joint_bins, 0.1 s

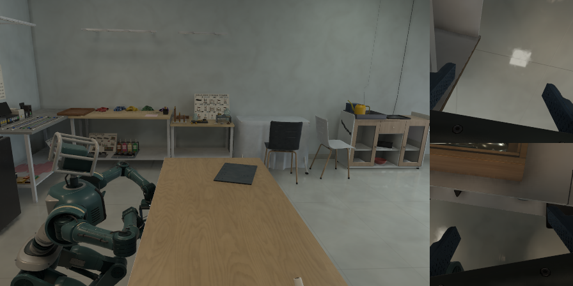R joints 92 37 -98 133 -121 80 -96, 391 -75 667, 44 13 -89, 27 -96 0, 110. L joints 92 66 -102 122 -101 87 -39, 378 302 619, 1 15 -99, -100 9 0, 110. Torso joints 101. Base. Camera 468 -1504 1577, 16 95 -25, 99 -16 2

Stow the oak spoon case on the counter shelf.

done
